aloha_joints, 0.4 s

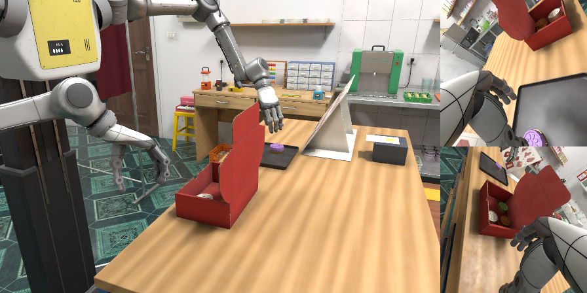R joints 18 57 -46 135 34 -61 12, 487 -197 1018, 14 -10 -98, 58 82 0, 71, tips 11 7 134, 25 95 136, 6 94 135, -11 95 131. L joints 68 78 -120 88 22 16 42, 601 470 973, 15 10 -98, -57 82 0, 71, tips 11 -7 134, 25 -95 135, 7 -95 135, -12 -95 131. Torso joints 913. Base. Camera 943 -759 1366, -38 85 -35, 91 41 -1
[1.180, 1.364, -2.101, 1.538, 0.376, 0.274, 0.734, 0.69, 0.011, -0.007, 0.134, 0.025, -0.095, 0.135, 0.007, -0.095, 0.135, -0.012, -0.095, 0.131, 0.317, 0.993, -0.810, 2.350, 0.588, -1.058, 0.207, 0.69, 0.011, 0.007, 0.134, 0.025, 0.095, 0.136, 0.006, 0.094, 0.135, -0.011, 0.095, 0.131, 0.913, 0.000, 0.000, 0.000]

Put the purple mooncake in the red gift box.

[1.090, 1.306, -2.054, 1.372, 0.451, 0.321, 0.726, 0.69, 0.012, -0.007, 0.134, 0.025, -0.095, 0.135, 0.007, -0.095, 0.135, -0.012, -0.095, 0.131, 0.316, 0.994, -0.810, 2.351, 0.587, -1.058, 0.207, 0.69, 0.011, 0.008, 0.134, 0.025, 0.095, 0.136, 0.006, 0.094, 0.135, -0.011, 0.095, 0.131, 0.913, 0.000, 0.000, 0.000]
